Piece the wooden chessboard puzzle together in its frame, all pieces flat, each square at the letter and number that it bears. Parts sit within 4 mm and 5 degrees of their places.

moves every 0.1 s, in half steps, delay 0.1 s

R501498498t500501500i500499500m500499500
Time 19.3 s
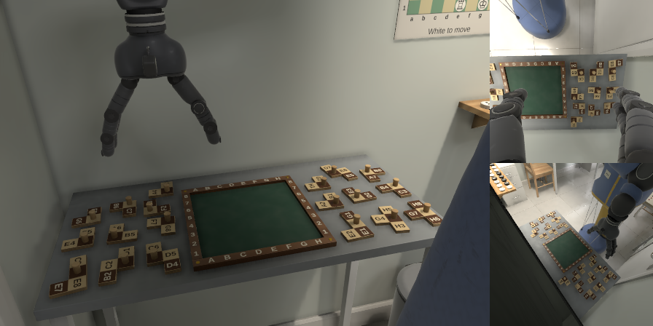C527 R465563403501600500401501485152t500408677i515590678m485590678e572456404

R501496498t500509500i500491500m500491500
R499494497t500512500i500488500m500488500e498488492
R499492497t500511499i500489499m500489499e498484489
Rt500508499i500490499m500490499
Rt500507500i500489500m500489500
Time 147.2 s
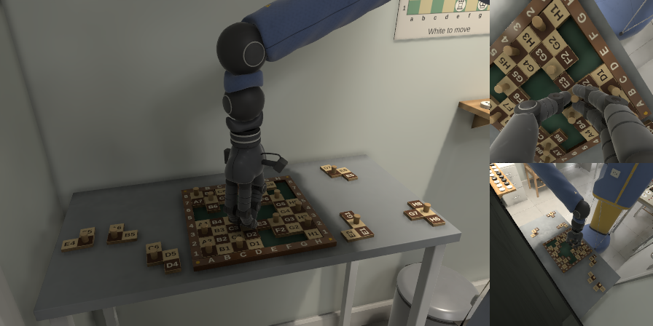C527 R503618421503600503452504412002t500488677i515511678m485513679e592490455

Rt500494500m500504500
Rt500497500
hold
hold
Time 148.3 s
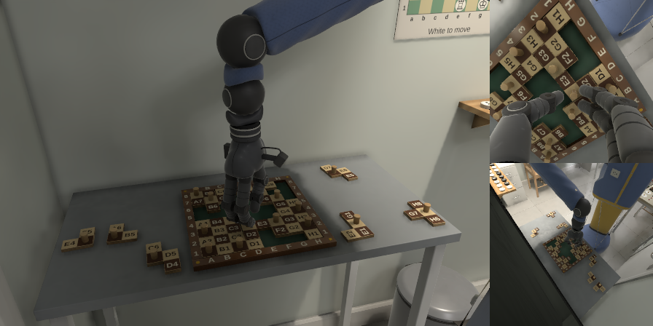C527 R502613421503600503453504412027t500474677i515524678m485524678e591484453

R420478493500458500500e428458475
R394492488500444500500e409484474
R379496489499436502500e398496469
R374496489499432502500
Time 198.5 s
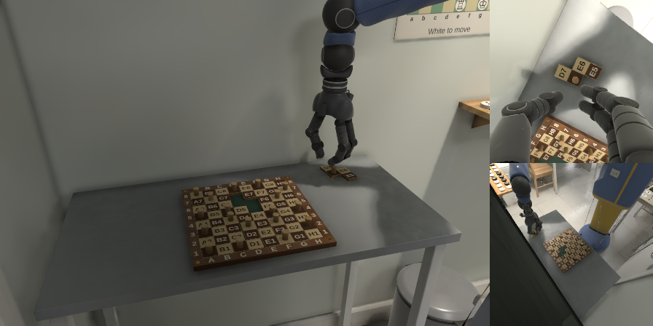C527 R559611480500600500566500425028t500474677i515524678m485525678e656484450

R518510510
R504506501
R499502497
hold
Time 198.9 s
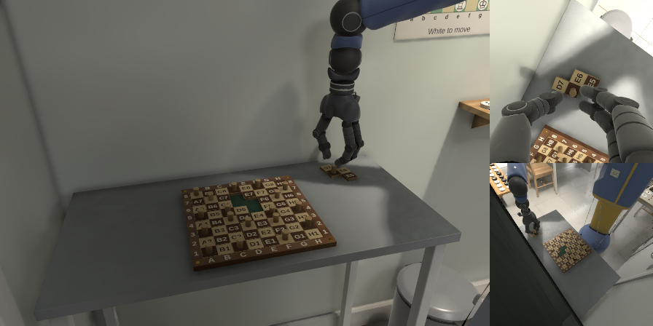C527 R562613482500600500566500425028t500474677i515524678m485525678e657485450

hold
hold
R499504497t500505500i500495500m500495500
R498514496
R498522496t500505500
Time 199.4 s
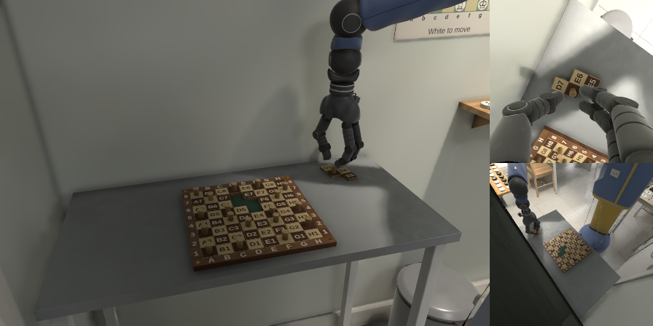C527 R562615482500600500566500425021t500478677i515521678m485522678e657486450

R498522499t500505500i500495500m500495500e492508504
R499518497t500505500i500495500m500495500e492510504
R499512497t500505500i500495500m500495500e495510504
Rt500505500i500495500m500495500
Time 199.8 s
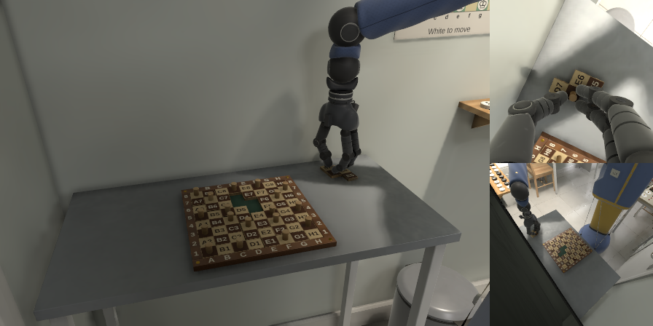C527 R562619482500600500566500425010t500484677i515516678m485516678e656488451

Rt500505500i500495500m500495500
Rt500505500i500495500m500495500
Rt500501500i500495500m500495500
Ri500494500m500494500
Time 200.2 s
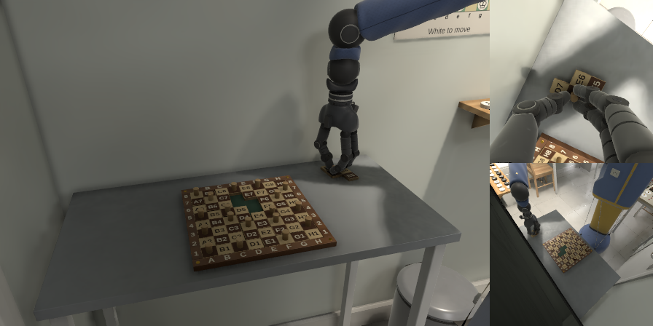C527 R562619482500600500566500425002t500487677i515511679m485512679e656488451

Rt500503499i500498499m500498499
Rt500505498
hold
R499496497m500498499
R499486497i500498499
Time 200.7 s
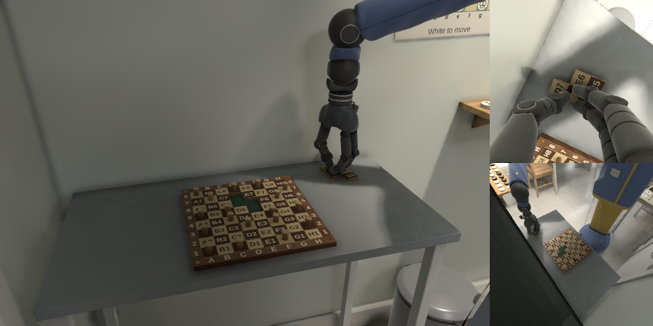C527 R562619482500600500566500425002t500487677i515511678m485512678e656488451

R499472497
R496456495500502500500
R490448490
R466454479
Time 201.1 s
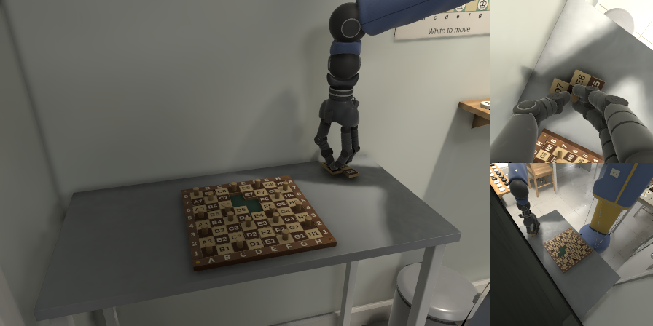C527 R561613482500600501565501424002t500488677i515511678m485512678e657485450

R440468464498502499500e454484510
R413484450498506499500e428486516
R399492442500506500500e414494519
R393496436500506500500e407498519
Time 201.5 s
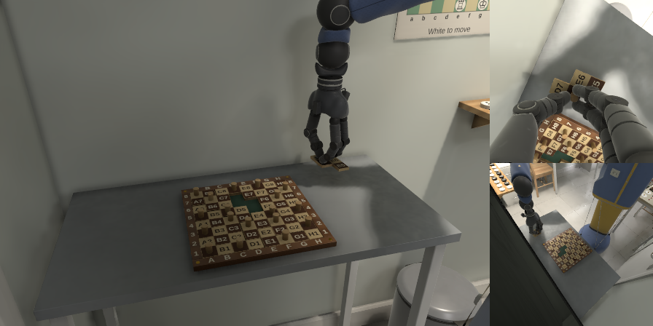C527 R548608474500600500563500422001t500488677i515511678m485512678e643481453

R393496436500506500500e407500516
R393496436500506500500e402500512
R393498436499506502500e404504509
R393498436499506502500e403506506
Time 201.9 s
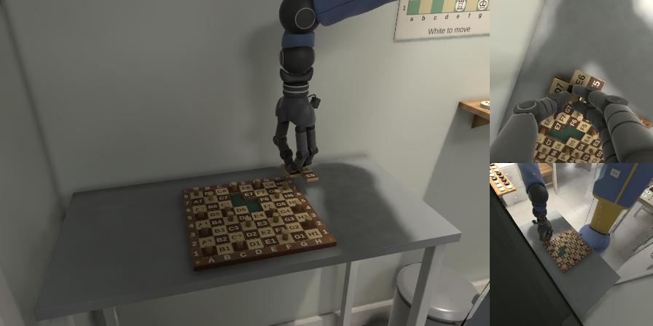C527 R526608461501600501559500420001t500488677i515511678m485512678e623480455

R393498436499506502500e398510503
R397498439500506500500e401508500
R408502444500506500500e410512496
R432512458e433518498
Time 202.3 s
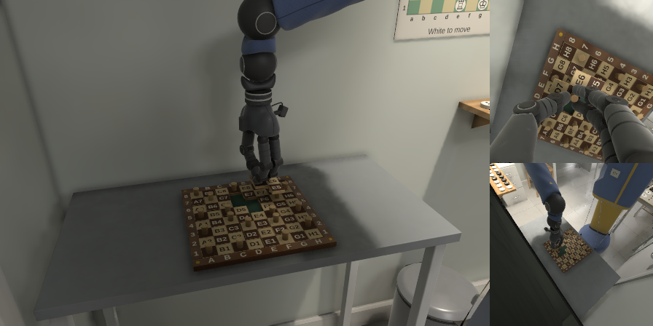C527 R504608448501600500556500417001t500488677i515511678m485512678e601481454

R459524474499502502500e458526500
R482526490e483522503
R495522497
R501510498
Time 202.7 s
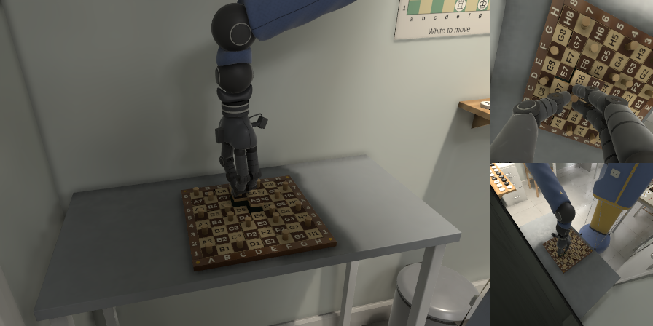C527 R496613444500600500555499416001t500488677i515511678m485512678e595485454

R502502497502500501500
hold
hold
hold
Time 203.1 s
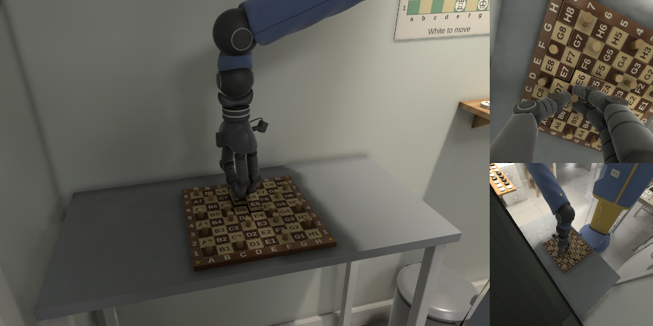C527 R496615444500600500555500416001t500488677i515511678m485512678e595485455

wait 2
R498498499500502500500
R497500501
R499502502500502500500
R500504500
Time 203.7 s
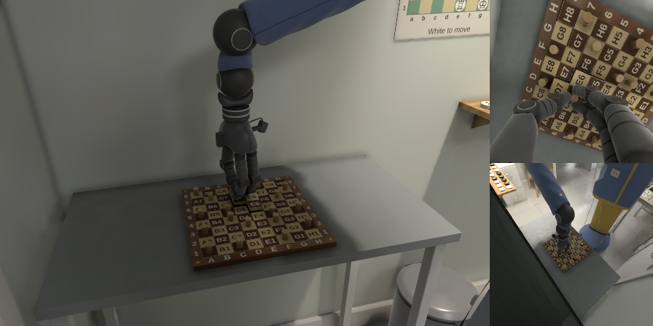C527 R496615444500600500554500416001t500488677i515511678m485512678e595486455

R499508497
R499510497
R499508497
R499504497
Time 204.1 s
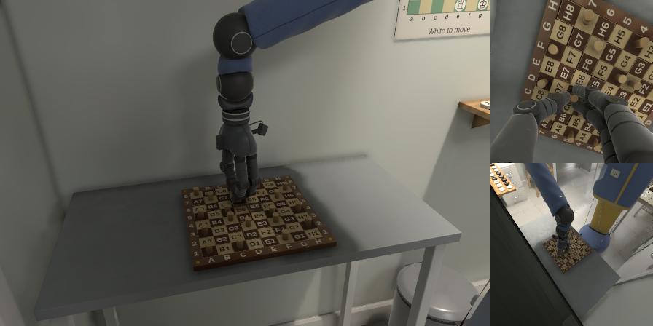C527 R496617445500600500553500415001t500488677i515511678m485512678e595487455

R498502496500498500500
R498502499
R498500499
hold
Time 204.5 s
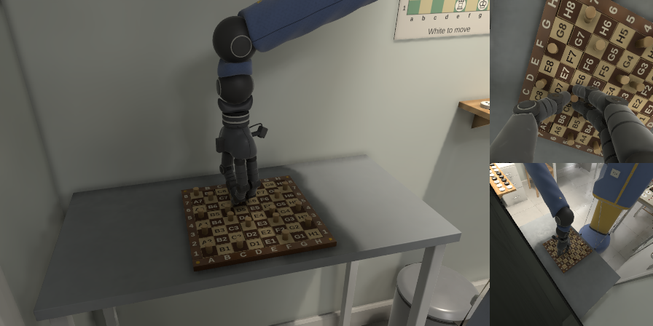C527 R496618445500600500554500416001t500488677i515511678m485512678e595488455

hold
Rt500502499i500499499m500498499
Rt500499499i500502499m500501499
Rt500495500i500505500m500504500
Rt500494500i500505500m500504500
Ri500505501m500504500
hold
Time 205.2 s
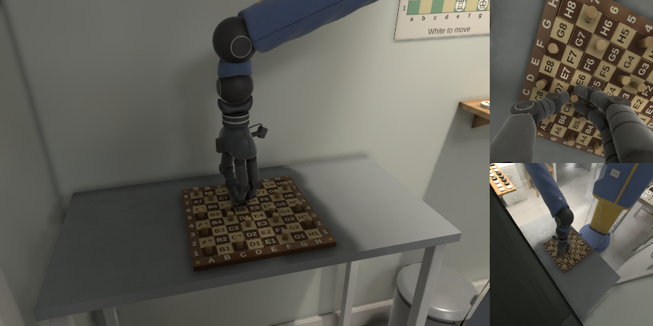C527 R496618445500600500554500416010t500483677i515515678m485515678e595488455

Ri500501500m500501500
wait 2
R499486497
R499470497
R501448496
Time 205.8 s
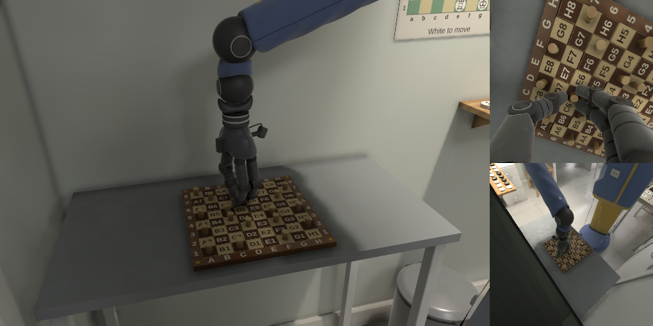C527 R496617445500600500554500416013t500482677i515517678m485517678e595486455

R500436493
R499454494
R498480496
hold
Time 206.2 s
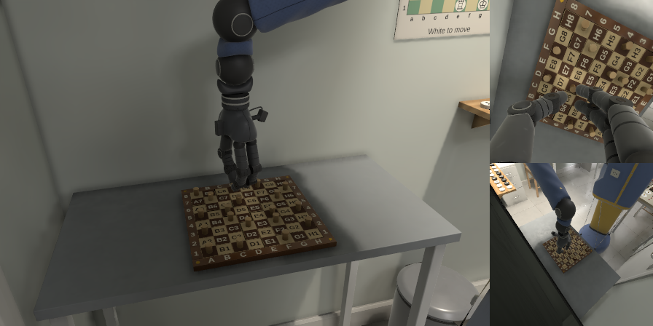C527 R496607444499600500554500416013t500482677i515517678m485517678e597482454

hold
hold
hold
R501456488t500492500i500509500m500508500e502474494
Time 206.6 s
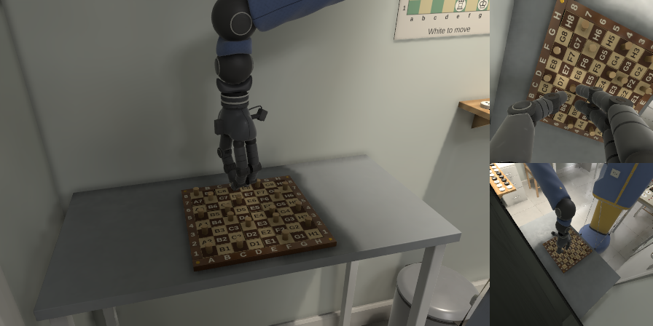C527 R496607444500600500554500416013t500482677i515517678m485517678e597482454

R501416481t500483500i500517500m500517500e506450487
R501396474t500478500i500522500m500522500e513442485
R502406470e510450485
R500420471e504442481
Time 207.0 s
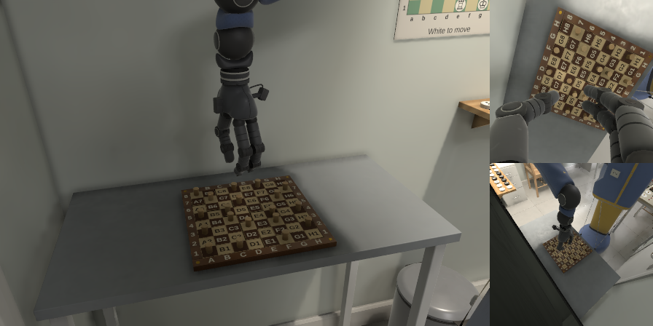C527 R496590440499600500554501416053t500461677i515537678m485537678e600470451

R500438476e497436476
R500462483e495456482
R500480490
hold
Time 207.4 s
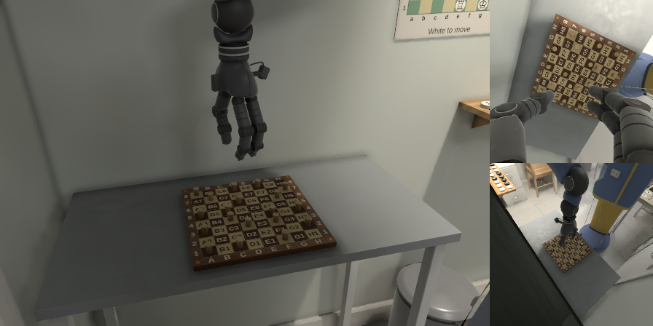C527 R497581436500600500554500416059t500458677i515540678m485540678e600460447

hold
hold
hold
hold
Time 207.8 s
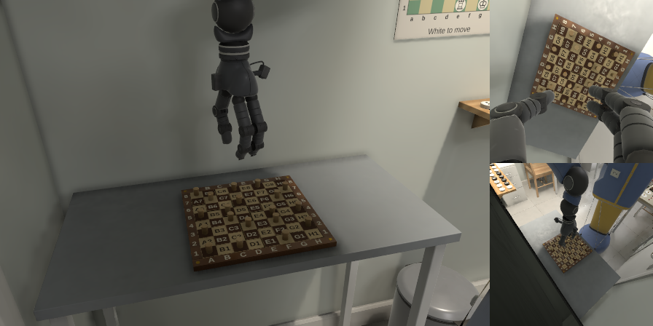C527 R497581437500600500554500416059t500458677i515540678m485540678e600460447

hold
hold
hold
hold
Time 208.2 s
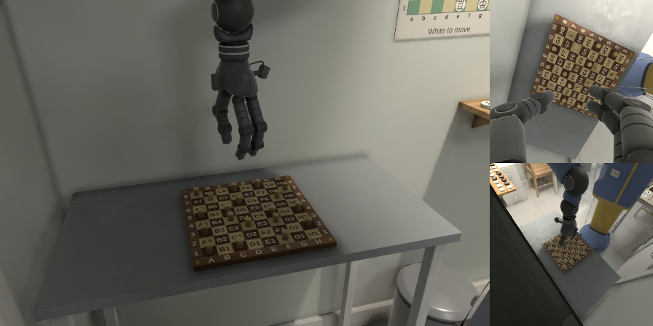C527 R497581437500600500554500416059t500458677i515540678m485540678e600460447

hold
hold
hold
hold
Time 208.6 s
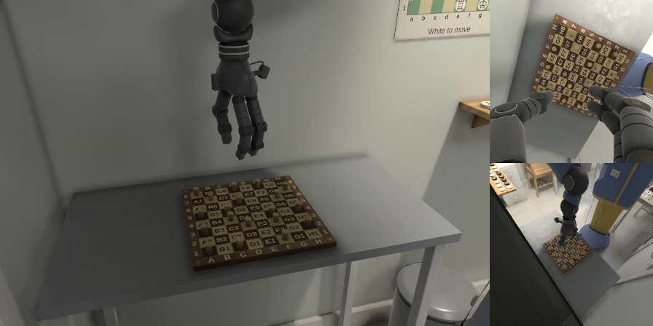C527 R497581437500600500554500416059t500458677i515540678m485540678e600460447

done
